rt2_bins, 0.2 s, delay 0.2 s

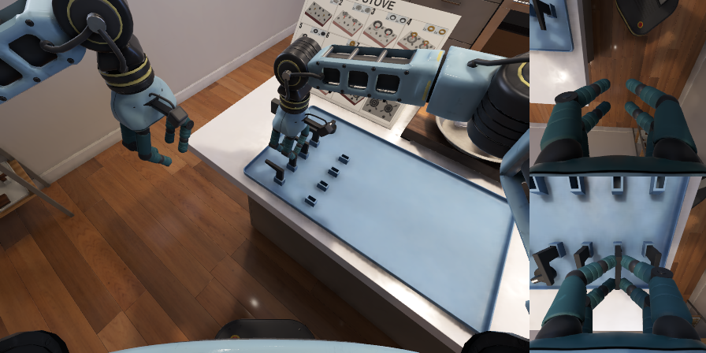R 526 -57 70, 0 0 -100, -78 62 0, 1, tips 19 -7 130, 19 10 131, -19 8 131, -19 -9 131. L 417 176 197, 0 -1 -100, -80 60 -1, 20, tips 19 18 131, 19 -18 131, -19 -18 131, -19 18 131. Base. Head 0 55. Camera 127 1 525, 57 0 -82, 0 -100 0

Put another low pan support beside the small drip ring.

0 121 120 149 128 128 183 255 128 128 128 128 128 128 128 128 128 128 128 128 128 127 127 128 128 128 209 128 128 128 128 128 128 128 128 128 128 128 128 128 128 128 128 128
